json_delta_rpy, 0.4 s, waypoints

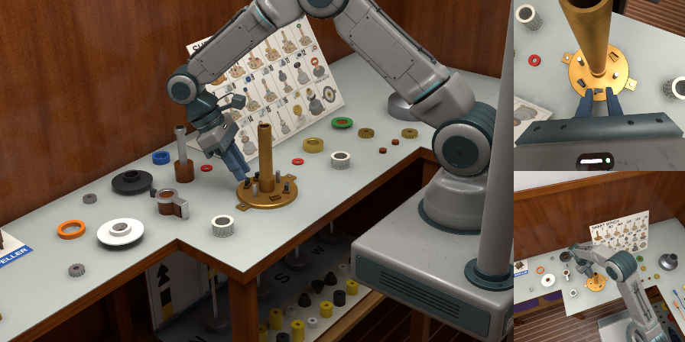R 491 166 49, -44 -22 -87, -47 88 1, 23. Base. Camera -462 1132 806, 60 -64 -49, -74 -67 -4

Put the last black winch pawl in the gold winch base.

{"arm": {"position": {"x": 22.7, "y": 46.6, "z": 27.8}, "rotation": {"roll": 0.1, "pitch": 0.0, "yaw": 20.1}}}
